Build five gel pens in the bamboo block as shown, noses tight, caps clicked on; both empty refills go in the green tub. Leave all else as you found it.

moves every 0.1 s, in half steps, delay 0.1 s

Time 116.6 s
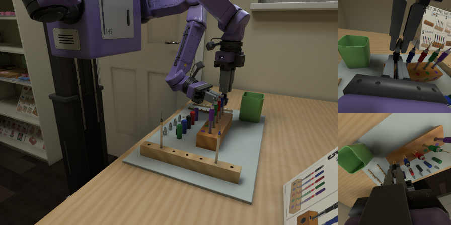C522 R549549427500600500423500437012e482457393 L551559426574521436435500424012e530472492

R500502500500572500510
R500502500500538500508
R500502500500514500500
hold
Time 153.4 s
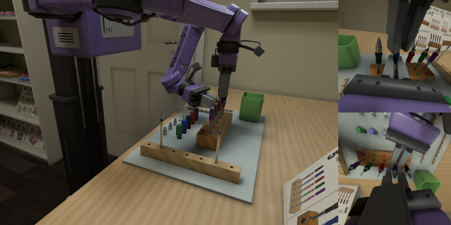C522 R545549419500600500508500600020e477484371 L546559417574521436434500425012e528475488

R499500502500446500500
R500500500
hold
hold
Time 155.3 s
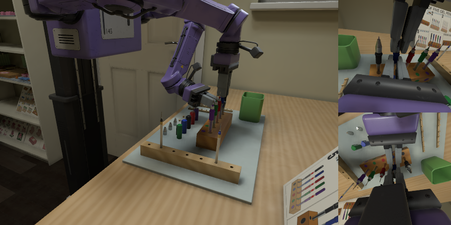C522 R545549418500600500564500577011e477480371 L546559417574521436434500425012e528475488

R500500500499636502500e501472508
R500500500499636502500
R500500500500636500500
R500500500500636500500e502464514
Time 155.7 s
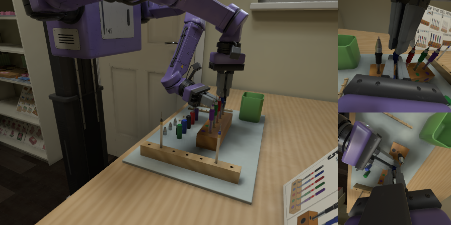C522 R545549419500600500600500504011e477474373 L546559417574521436434500425012e528475488

R499500502500636500500
R499500502499634502500e503468520
R500500500500634500500
R500500500502636501500
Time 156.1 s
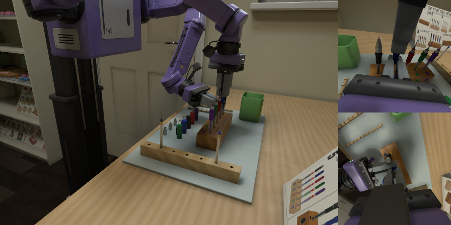C522 R545549418500600500570500428011e478467376 L546559417574521436434500425012e528475488

R500500500500636500500e501464523
R499500502499636502500
R499500502499636502500
R499500502502636501500e503464534
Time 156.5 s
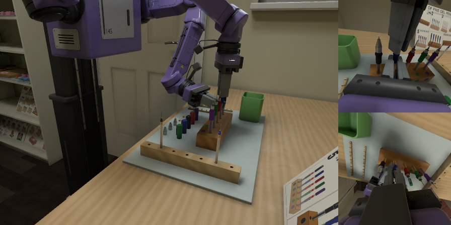C522 R545550418500600500494500400011e478461380 L546559417574521436434500425012e528475488

R499500502500636500500
R499500502500636500500e502468536
R499500502500636500500
R499500502500632500500
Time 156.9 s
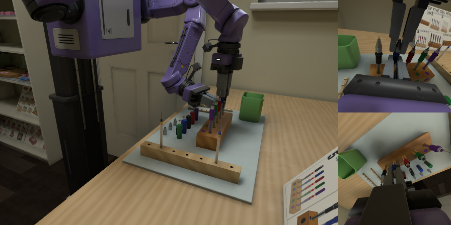C522 R545550418500600500422500438011e479454387 L546559417574521436434500425012e528475488

R500500500500614500500
R500500500500590500510e501484530
R500500500500554500509
hold
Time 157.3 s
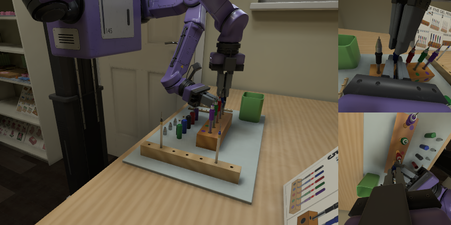C522 R545550418500600500400500505011e479449394 L546559417574521436434500425012e528475488

hold
R499500502500500500500
hold
hold
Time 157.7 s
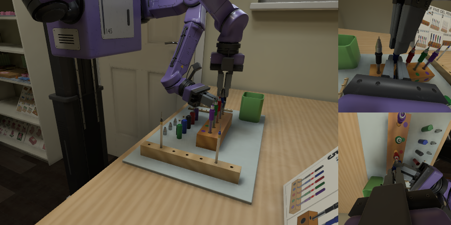C522 R545550418500600500401500516021e479449395 L546559417574521436434500425012e528475488

hold
R501500498500494500500
R501500498500458500500
R500500500500414500500
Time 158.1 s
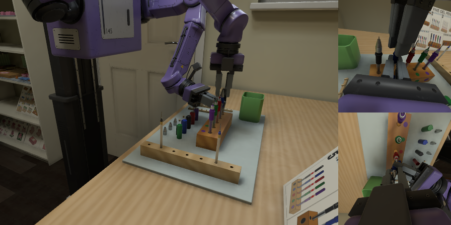C522 R545550419500600500401500514020e479449395 L546559417574521436434500425012e528475488

R500500500500378500500e500528456
R500500500500366500500
R500500500500364500500
R500500500500364500500e499538457
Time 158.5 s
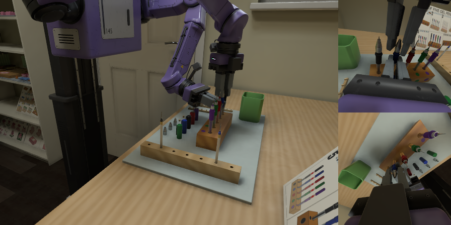C522 R545550418500600500416500446020e479452389 L546559417574521436434500425012e528475488

R500500500500364500500
R500500500500366500500
R501500498500366500500e499540467
R500500500500364500500
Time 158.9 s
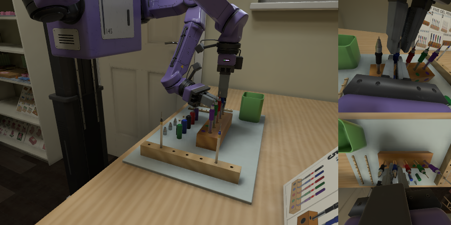C522 R545550419500600500483500401020e478459382 L546559417574521436434500425012e528475488

R500500500500364500500e496544468
R500500500500364500500
R500502500500364500500
R500500500500364500500e498540482
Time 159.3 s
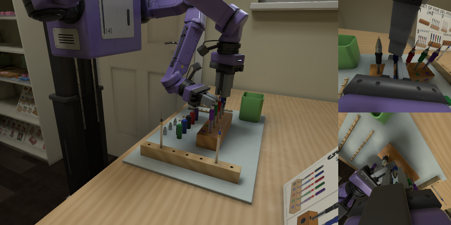C522 R545549419500600500562500422020e478466377 L546559417574521436434500425012e528475488

R500500500500364500500
R498500499500366500500
R498500499500364500500e496538485
R500500500500364500500
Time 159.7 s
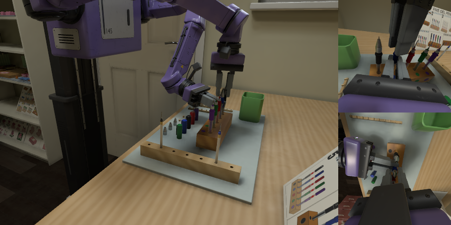C522 R545550418500600500600500493020e478472374 L546559417574521436434500425012e528475488

R500500500501364498500
R500502500501364498500e497536490
R499500502501364498500
R500500500500364500500e496538495
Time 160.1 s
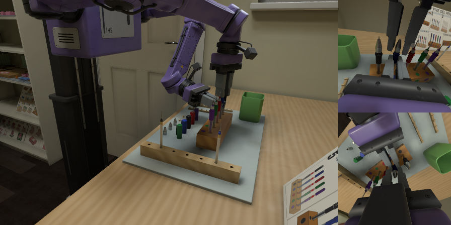C522 R545550419500600500572500570020e477478372 L546559417574521436434500425012e528475488

R501500498500366500500
R500502500500368500500e498538499
R500500500501386498500
R500502500500410500500
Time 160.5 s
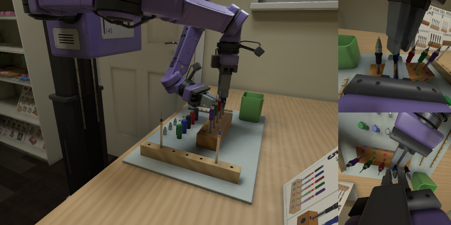C522 R545549419499600500498500600020e477485371 L546559417574521436434500425012e528475488

R500500500500446500500
R500500500500474500500
hold
R500500500
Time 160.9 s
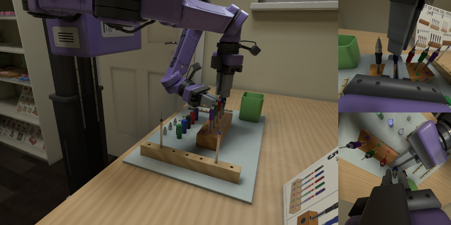C522 R545550418500600500466500594020e476487371 L546559417574521436434500425012e528475488

hold
R500500500500500500480
hold
R500500500
hold
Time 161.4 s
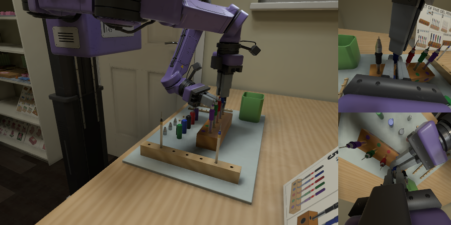C522 R545550418500600500466500594012e476487371 L546559417574521436434500425012e528475488

R500500500500506500500
R500500500500542500500
R500500500500588500500e503482502
R500500500500622500500
